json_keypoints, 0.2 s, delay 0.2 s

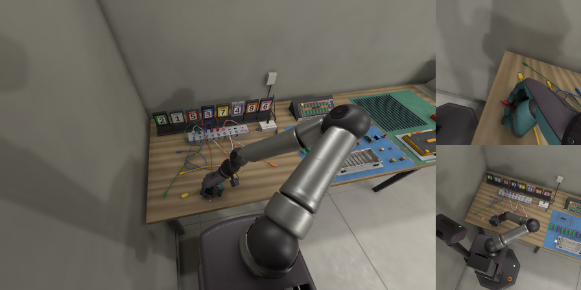R 304 108 7, -34 6 -94, 17 99 0, 1, tips 18 34 106, 18 58 107, 7 43 74, -10 40 66, -22 39 60. Base. Camera 15 138 762, 60 -12 -79, -19 -98 0
{"arm": {"points": [345.2, 101.3, 119.8, 302.6, 97.8, 7.2, 306.1, 118.7, 7.2], "thumb": [17.6, 34.4, 106.3], "index": [18.4, 58.2, 106.9], "middle": [6.6, 43.1, 74.4], "ring": [-9.8, 39.9, 66.1], "little": [-21.7, 39.2, 59.7]}, "base": [0.0, 0.0, 0.000]}

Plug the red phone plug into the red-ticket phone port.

{"arm": {"points": [346.3, 106.0, 118.4, 303.7, 102.9, 5.7, 307.1, 122.6, 5.7], "thumb": [17.6, 40.9, 106.3], "index": [18.8, 51.2, 108.1], "middle": [6.6, 43.1, 74.5], "ring": [-10.0, 39.9, 66.4], "little": [-21.4, 39.3, 60.0]}, "base": [-0.1, 0.0, 0.000]}
